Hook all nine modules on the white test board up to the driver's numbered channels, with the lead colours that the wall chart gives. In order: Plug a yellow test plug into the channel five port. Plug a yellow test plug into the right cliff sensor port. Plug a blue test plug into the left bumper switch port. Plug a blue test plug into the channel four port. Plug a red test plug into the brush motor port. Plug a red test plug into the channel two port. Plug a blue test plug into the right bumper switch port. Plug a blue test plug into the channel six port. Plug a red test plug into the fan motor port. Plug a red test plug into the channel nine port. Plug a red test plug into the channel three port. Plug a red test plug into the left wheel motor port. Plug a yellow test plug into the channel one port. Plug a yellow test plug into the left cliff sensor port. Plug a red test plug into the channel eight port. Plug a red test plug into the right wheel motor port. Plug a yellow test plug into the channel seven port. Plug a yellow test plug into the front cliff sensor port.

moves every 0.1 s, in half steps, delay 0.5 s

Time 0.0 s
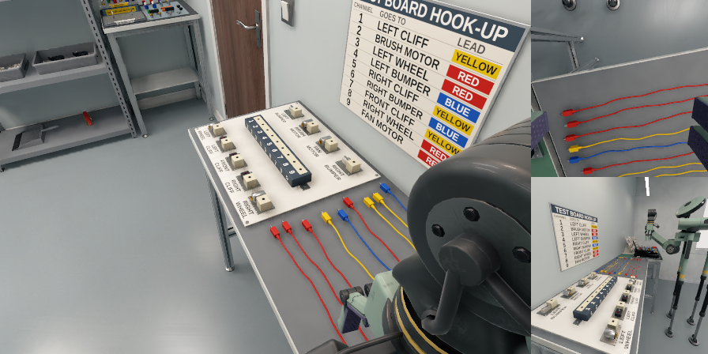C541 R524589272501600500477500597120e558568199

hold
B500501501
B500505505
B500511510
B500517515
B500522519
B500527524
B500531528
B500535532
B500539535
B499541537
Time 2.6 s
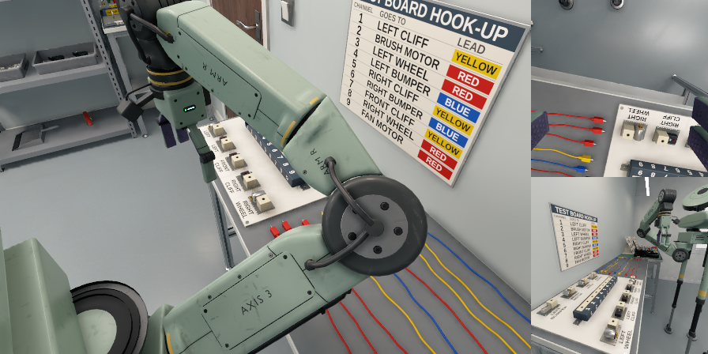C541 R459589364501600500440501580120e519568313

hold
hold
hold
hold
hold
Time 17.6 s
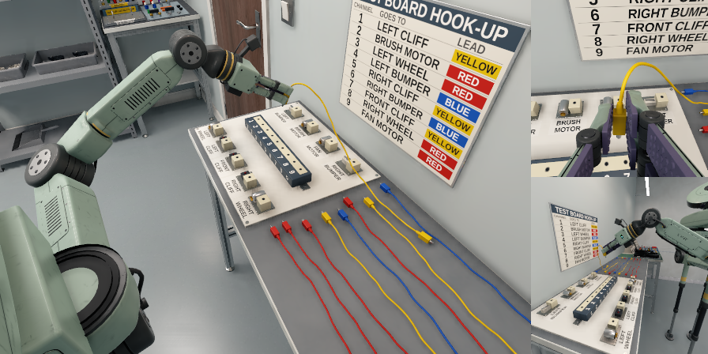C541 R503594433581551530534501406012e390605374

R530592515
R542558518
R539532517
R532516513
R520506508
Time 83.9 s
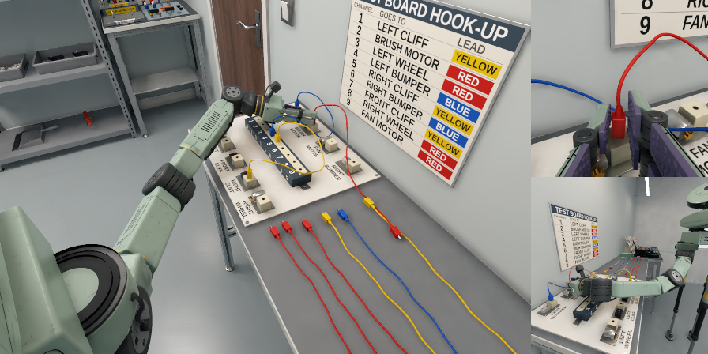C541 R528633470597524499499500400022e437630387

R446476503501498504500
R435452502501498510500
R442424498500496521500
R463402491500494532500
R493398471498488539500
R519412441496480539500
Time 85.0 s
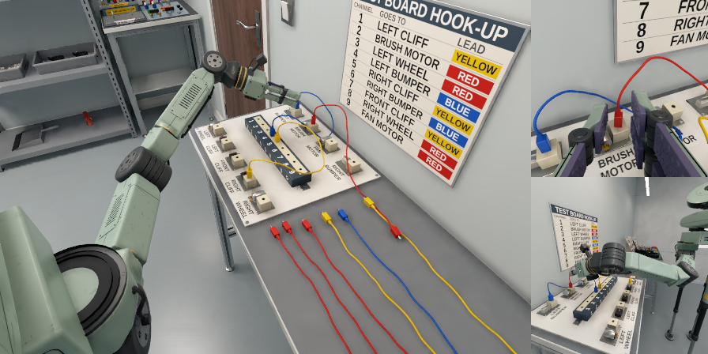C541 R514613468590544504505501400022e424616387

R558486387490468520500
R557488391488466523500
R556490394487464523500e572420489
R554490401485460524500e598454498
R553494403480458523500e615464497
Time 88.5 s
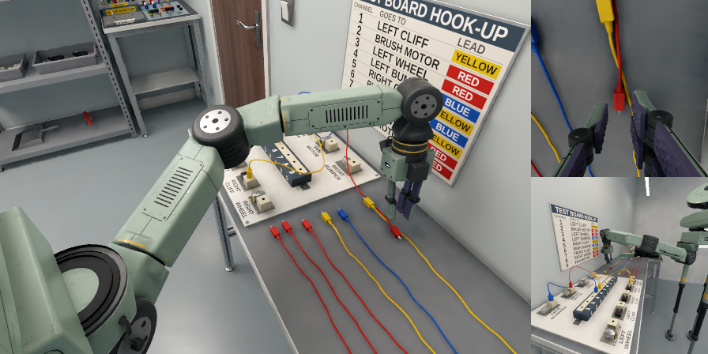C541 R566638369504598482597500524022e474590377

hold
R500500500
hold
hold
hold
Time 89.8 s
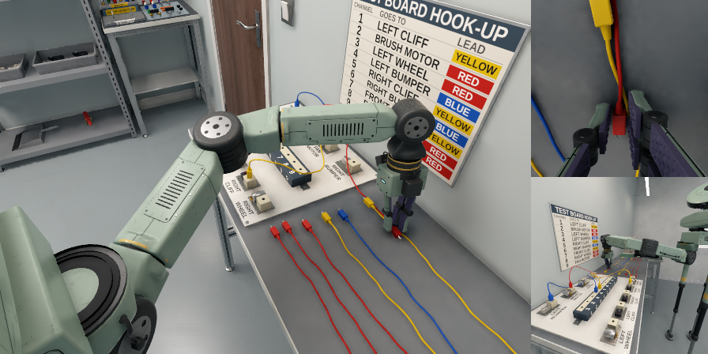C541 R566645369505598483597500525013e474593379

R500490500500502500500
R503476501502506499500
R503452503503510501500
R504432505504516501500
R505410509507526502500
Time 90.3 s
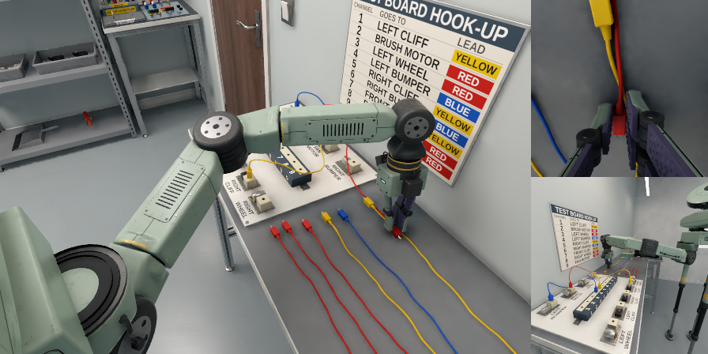C541 R566645369505598483597500525012e474593379

R505394515511534501500
R505390522515542501500
R501400529519546500500
R499412536522550497500
R493424542523552495500
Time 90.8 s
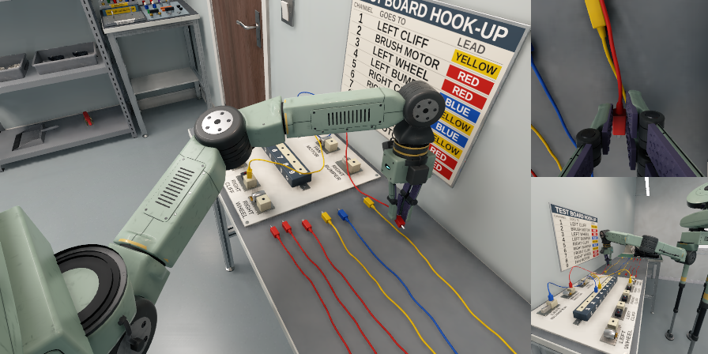C541 R567634370503599485599499516012e476589376

R482440548527548491500
R469450560528544489500
R458458570529540486500
R447464578530538482500e400492541
R439472578529534480500e392518550
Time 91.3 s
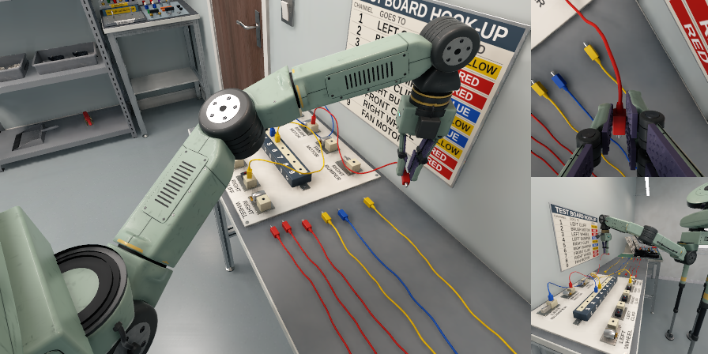C541 R567608377500600499597499476012e482576368

R433478585527530479500e381530549
R429484586524526477500e382544544
R426486589526524475500e383558540
R422490590525522473500e378566531
R422492590523520474500e382566519
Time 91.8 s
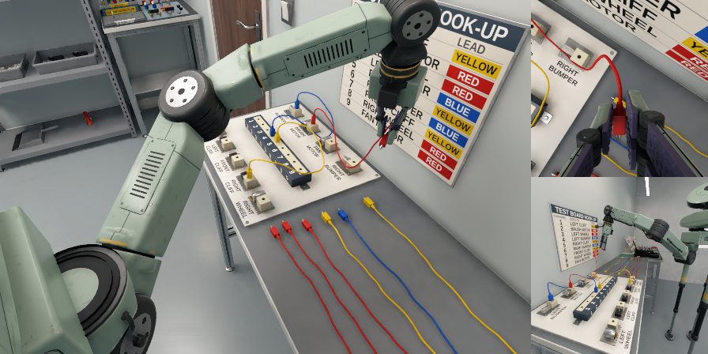C541 R557597394516596523581500442012e466570372

R417494594522518472500e378564508
R418498592522518472500e384568498
R416502590522518470500
R415504588520518470500
R412508592517516469500
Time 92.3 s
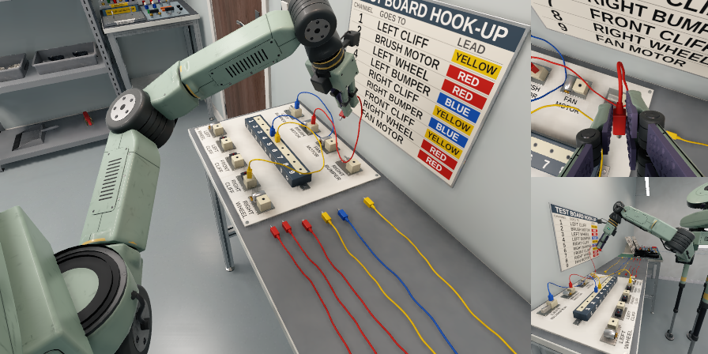C541 R536592419545581538565500424012e429585384

R413510589517516469500
R408516586517516469500
R405522583517514469500
R402536574515510470500
R401554557514508470500
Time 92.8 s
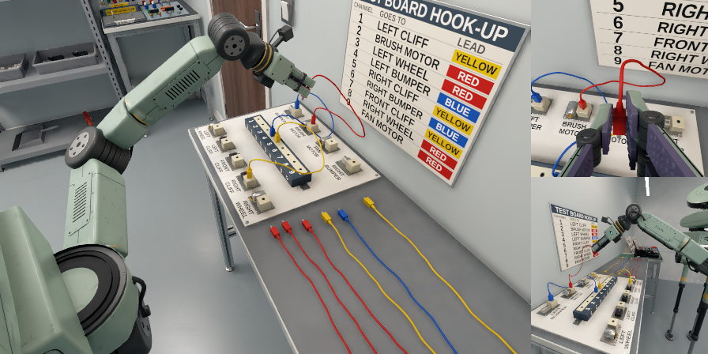C541 R517592440568561542553499415012e408601382

R404576541513504475500
R418598526510502480500
R451610516506500487500
R494606513
R526588515
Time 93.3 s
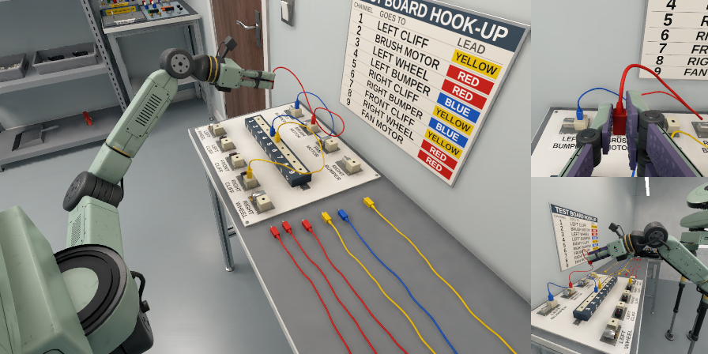C541 R490600462587531539541499409012e395632376

R543558517
R540530519
R532514513
R520506508
hold
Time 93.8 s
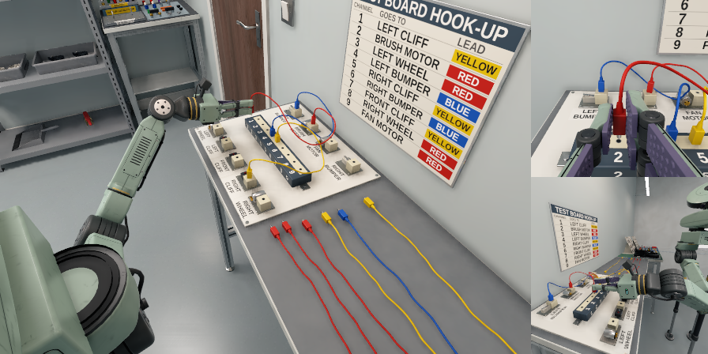C541 R479623466590520540541500409012e395652368

hold
hold
hold
R499504498
R499508498
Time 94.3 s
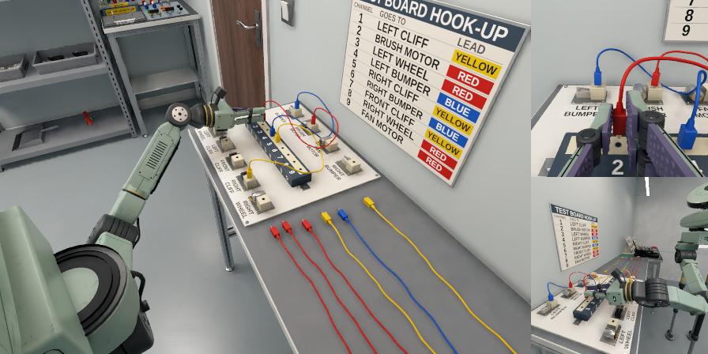C541 R487629470590520540541500409012e400654370

R499510498
R500510500
R500512500
R500514500
R500518500
R502528499
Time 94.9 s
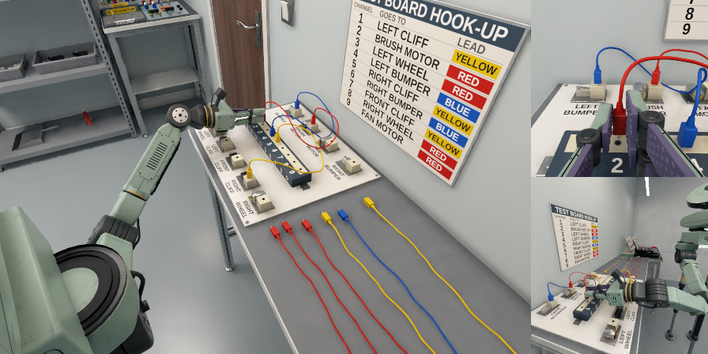C541 R487631470590520540541500409012e400655369

R502530499
R503532501
R503528501
R504522501
R504514501
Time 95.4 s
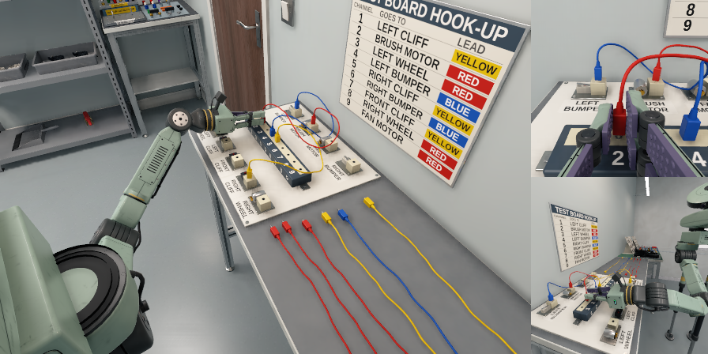C541 R487632470590519540541500409012e401657368

R504504501
R504500501
R504498501
hold
R502498499
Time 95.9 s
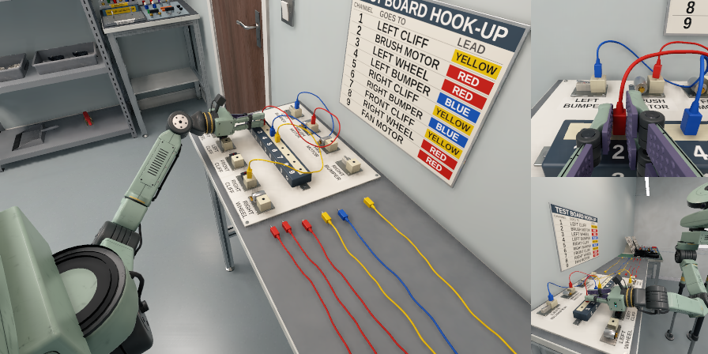C541 R487634470590518540541500409012e401658368

hold
hold
R502498499499500498510
hold
hold
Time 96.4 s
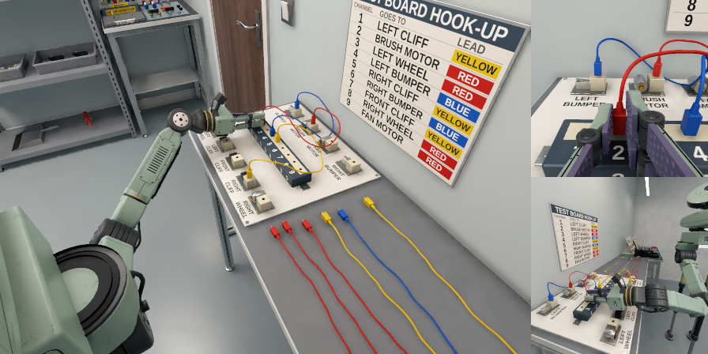C541 R487634470589520540541500409012e401657368

hold
hold
hold
R495498497
R483496493
R466490486
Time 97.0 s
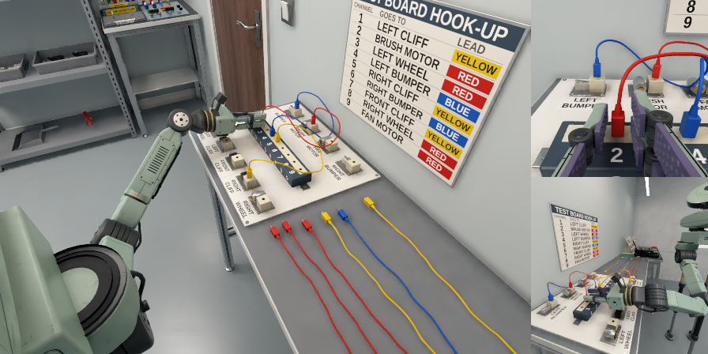C541 R487633470590520540541499409022e401657368

R449480479
R441458475
R441430473499502503500
R451406480497502509500
R471394488493500519500
R488400495489500525500
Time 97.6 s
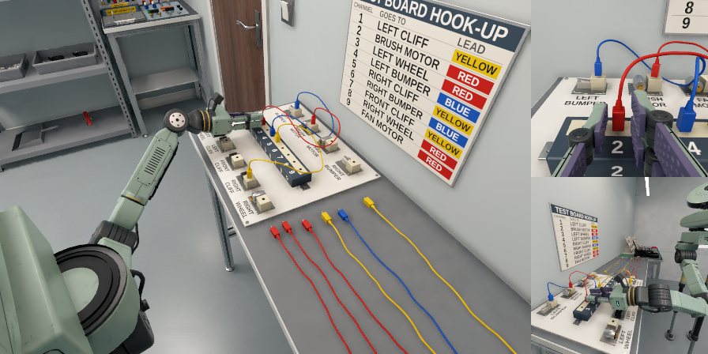C541 R482632468589520540541499409022e397657366

R497420499489500525500
R498438501490500522500
R500454500493500517500
R500470500495500510500
hold
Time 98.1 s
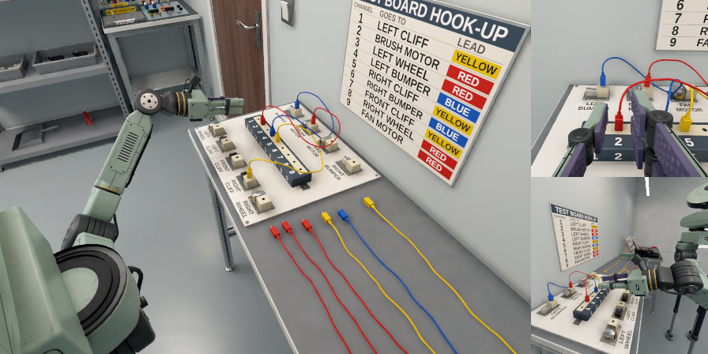C541 R471614463588527539541500409022e389646367

R501498502
hold
hold
B499498500
B496491500
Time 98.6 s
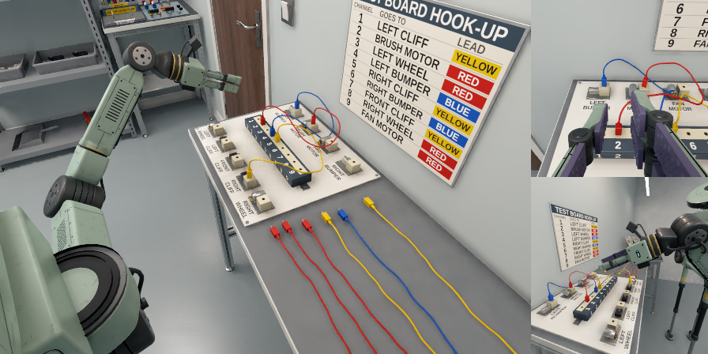C541 R471599462582544536541499409022e389624373

B493482500
B489473500
B487467500
B485463500
B484462500
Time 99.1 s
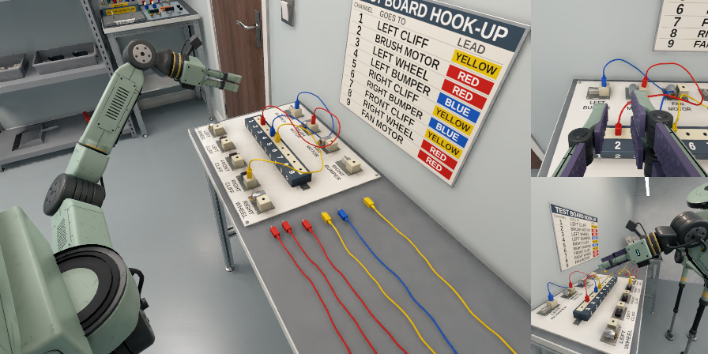C541 R471599462582544536541499409022e389624373

B485465500
B487469500
B491477500
B495487500
hold
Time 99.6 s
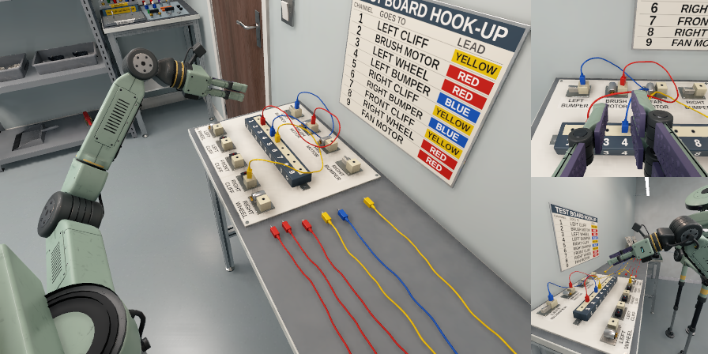C541 R477598444582544536541499409022e395624355

hold
hold
hold
hold
hold
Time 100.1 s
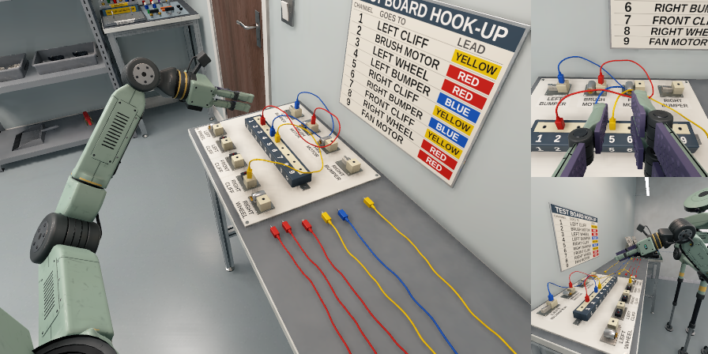C541 R480599434582544537541499409022e398624345

R510500491497508505500
R519498481495516512500
R533498471493524519500
R539500464493528523500
R551502456493536530500
R557504450494542533500
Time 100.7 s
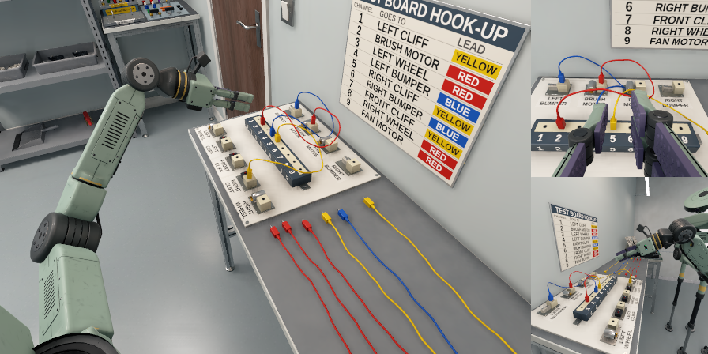C541 R480599434582544536541499409022e398624345

R561508449497544537500
R559512449499542536500
R559512447503544535500
R557516448505544534500
R559520447507542535500
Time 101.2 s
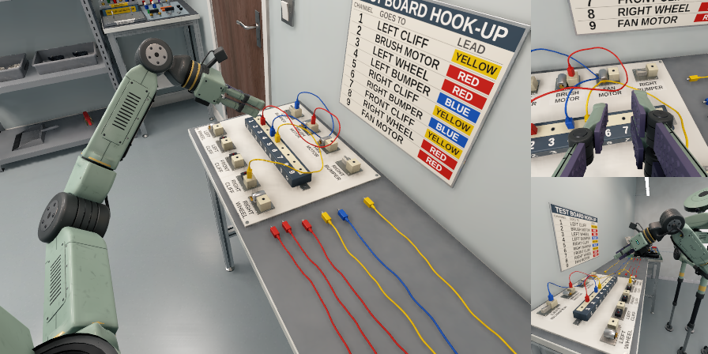C541 R490599425577562512516500401022e409610352

R557524448509542535500e564450502
R558526446513542534500e556442497
R556528446515542533500e555450495
R557532448516542531500e556470497
R555536449517542528500
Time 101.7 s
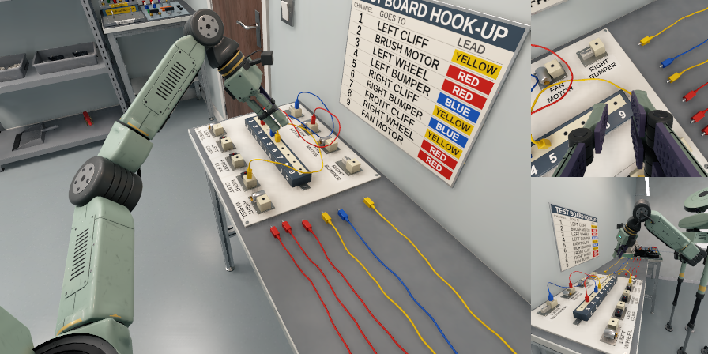C541 R505602412554583488478500403022e428597357

R552540447521542527500
R554540447525542526500
R552542447524542524500
R552546447526542521500
R547548451525538517500
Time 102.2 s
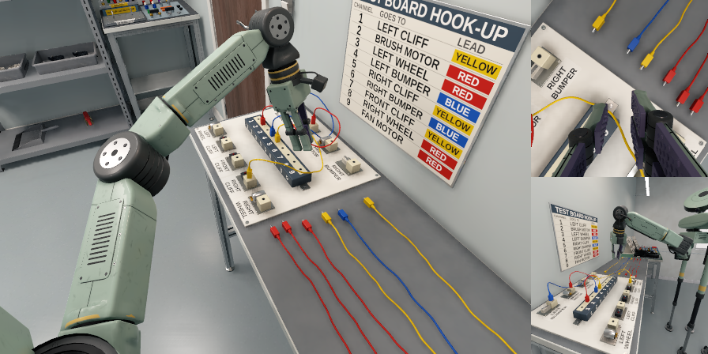C541 R518609399525595484447500415022e440588356

R540544455523536513500
R532536462520530510500
R527532468517524507500
R520524477513516506500
R512516486509512503500
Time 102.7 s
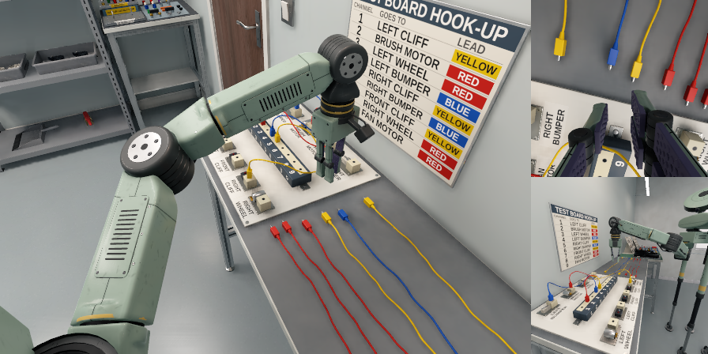C541 R532620386500600501419500441022e451586356

R506508494
hold
hold
hold
R502516499500496500500
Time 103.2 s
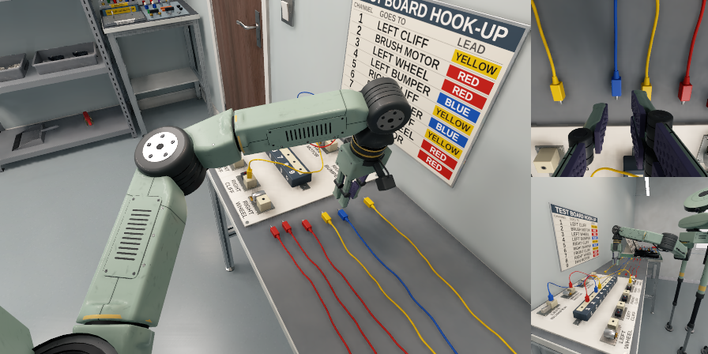C541 R540629377492598519407500463022e456586355

R506532498500492500500
R506550498499492503500
R504556499498494501500
R500550500500496500500
R498538501
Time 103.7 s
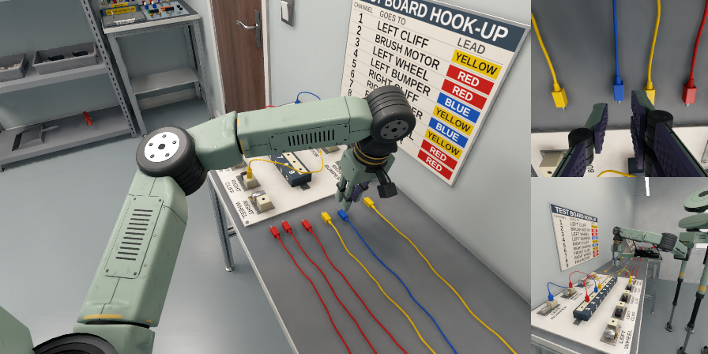C541 R541631376492597521407500464022e457586355

R499524498
R500514500
R500506500
hold
hold
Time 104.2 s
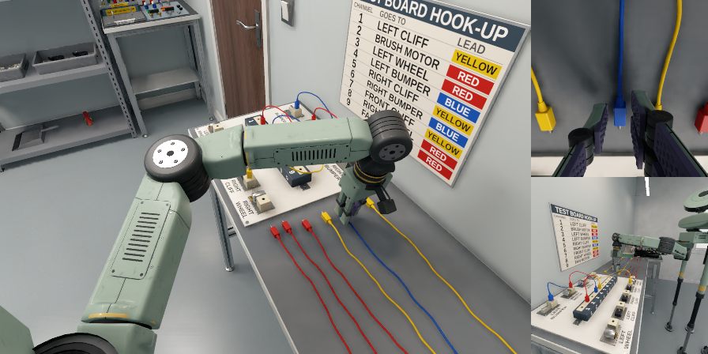C541 R542643376491597520408500460022e458592357

hold
R500500500500500500478
hold
hold
hold
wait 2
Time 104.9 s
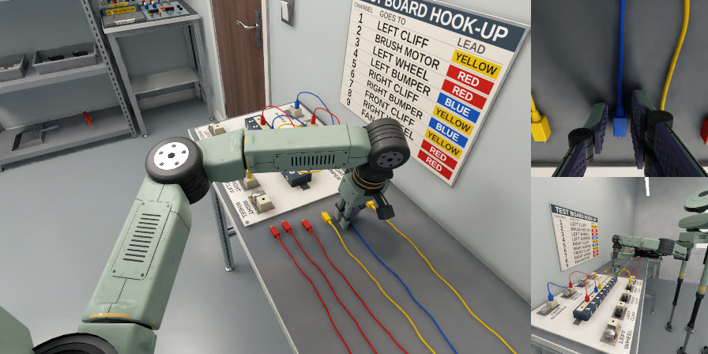C541 R542645376491597520408500460022e457593357

hold
hold
R500492500500498500500
R501476502498496501500
R503452503497490499500
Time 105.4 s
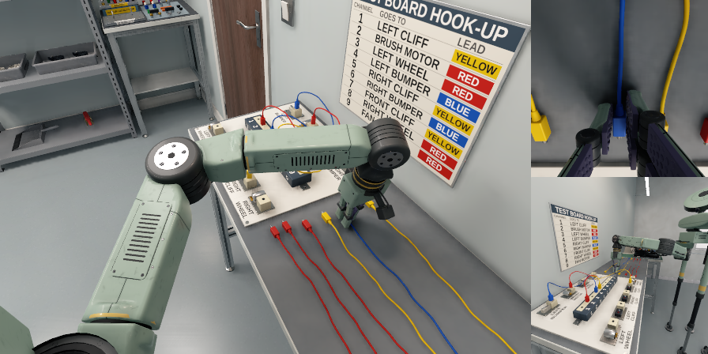C541 R542645376491597520408500460012e457593357

R506430504497482497500
R509412508494474496500
R510398511492464494500
R514392517489456493500
R513398521486452490500
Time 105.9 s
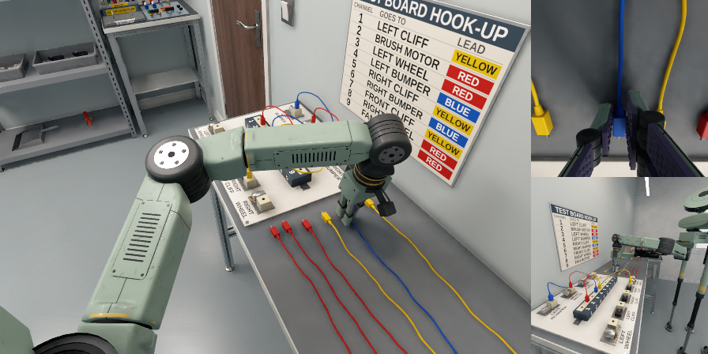C541 R542641376490598519410499457012e458591356

R512414525487448485500
R509428529488446483500
R506438532487448479500
R503446537487450473500
R501454544487452466500
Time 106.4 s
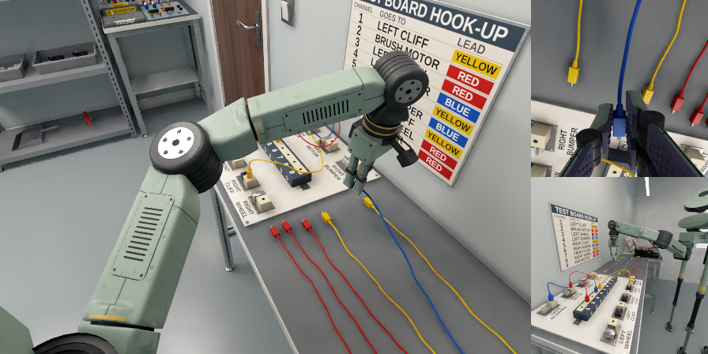C541 R544618379491599509426500433012e464582353

R500460546488454462500
R496468547490458455500
R494474548493462452500
R491480549494464449500
R491484549497466446500
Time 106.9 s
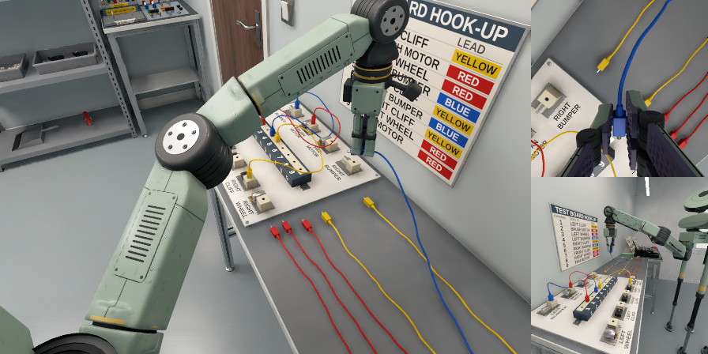C541 R546600387510599496463500407012e469577349

R489492545501470445500
R488496546505470444500
R486502542507472445500e401590507
R488512542509472444500
R487528538512476446500
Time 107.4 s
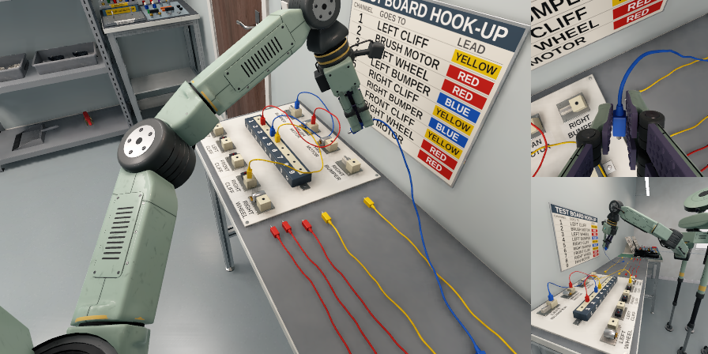C541 R545593399549587499498500400012e452581354

R488550533514478445500
R489580525514486453500
R492610515512494465500
R504624511508498479500
R518618509
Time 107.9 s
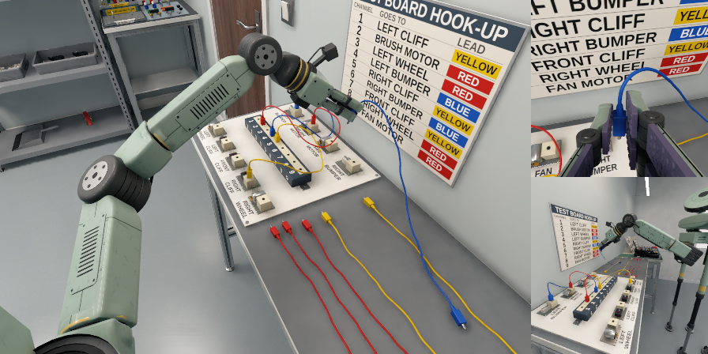C541 R542595411584550522526500403012e422606356

R533590510
R544558513
R544532513
R533516510
R517508507
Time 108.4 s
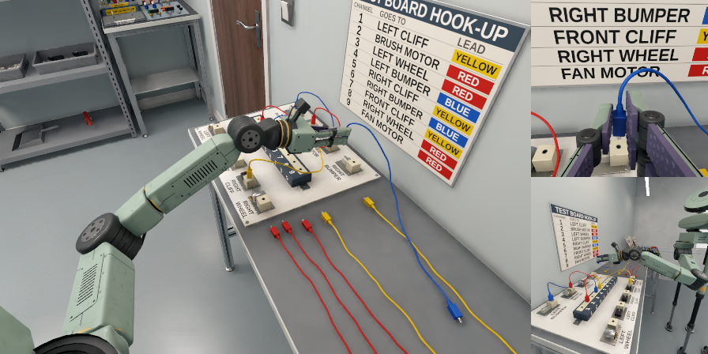C541 R541620416592523532532500405012e414638350

R508504504
hold
hold
hold
R500502500
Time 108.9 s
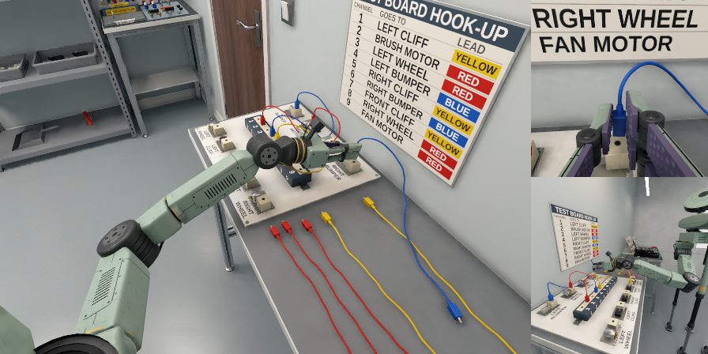C541 R550629419592524531532500405012e421641352

R500506500
R500510500
R500510500
R500510500
R500514500
R500518500
R500526500
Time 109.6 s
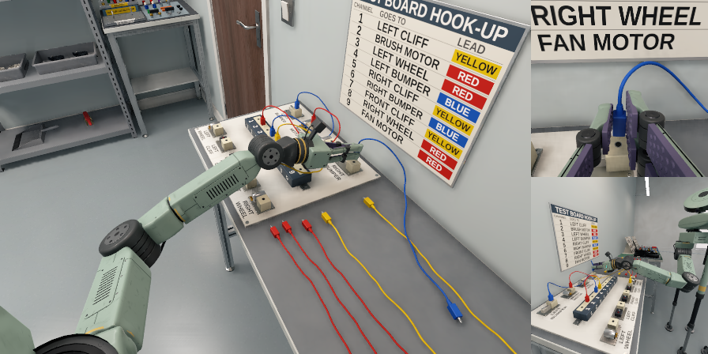C541 R550630419592524532532500405012e422641352

R502530499
R502532499
hold
hold
R504512501
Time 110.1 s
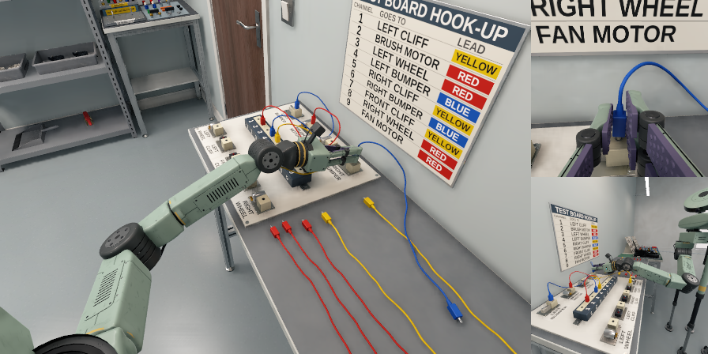C541 R550632419592523532533500405012e422643351

R504504501
R504500499
R502498499
R502496499
hold
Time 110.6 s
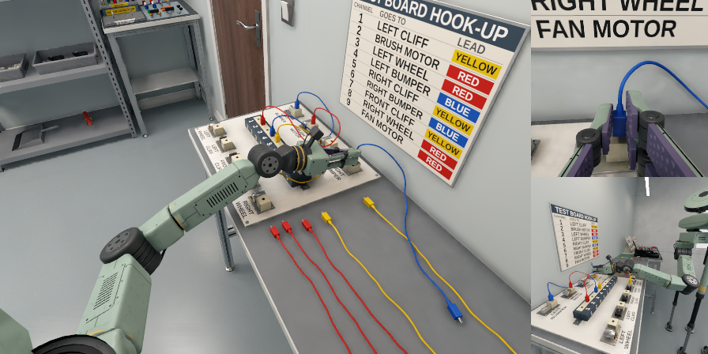C541 R550634419592521532533500406012e421645350

hold
R502498499501502497510
hold
R502498499500500500500
hold
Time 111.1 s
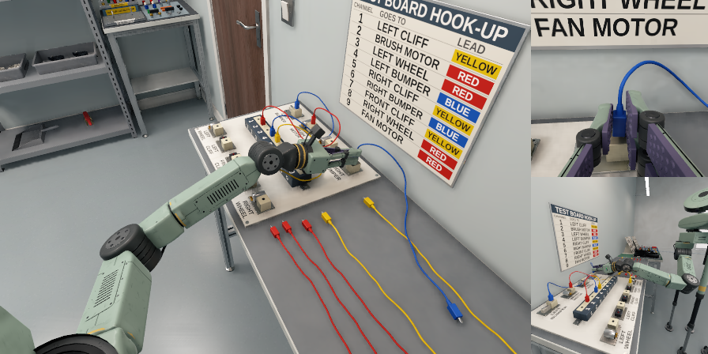C541 R550633419592524532533500405012e422643351

R498500501
R484498497
R467490490
R448470483497498505500
R441450479495498512500
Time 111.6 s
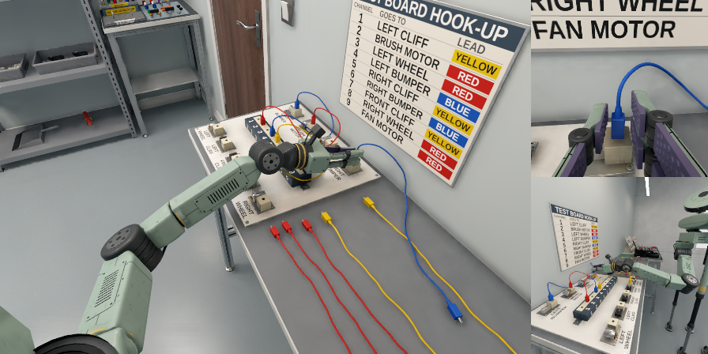C541 R551633419592523531532500405022e422643351

R447422479492496521500
R464402480487494532500
R488400464485488538500
R508414439484480541500
R521442415483474537500
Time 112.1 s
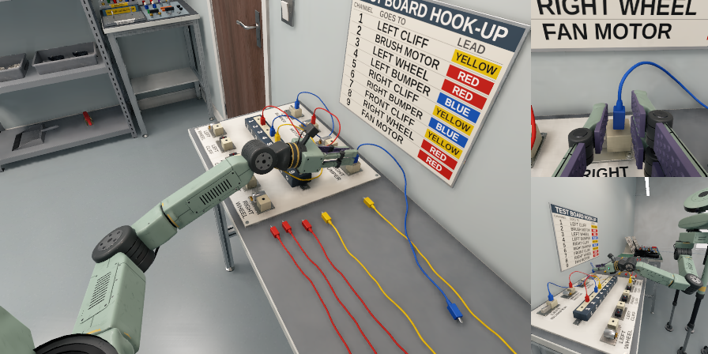C541 R545631417592525532533500406022e417642350

R526456405481472533500
R530468398481470531500
R531474393480468530500
R533482393479468526500e584410492
R534486390478466524500e604448502
